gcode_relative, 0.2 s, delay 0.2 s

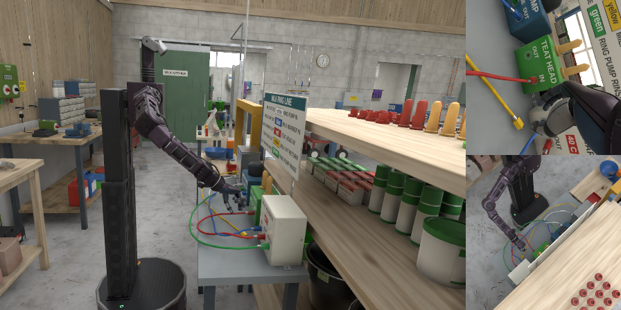R 459 -483 953, 29 -34 -89, 88 46 11, 28, tips 13 19 105, 20 60 106, 5 60 105, -8 34 56, -18 33 50. Base. Camera 298 -1486 1431, 13 96 -24, 99 -12 6

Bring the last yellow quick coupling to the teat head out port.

G91 G1 X9.0 Y-7.4 Z-30.5 A-2.5 B-1.4 C-1.7 S27.7
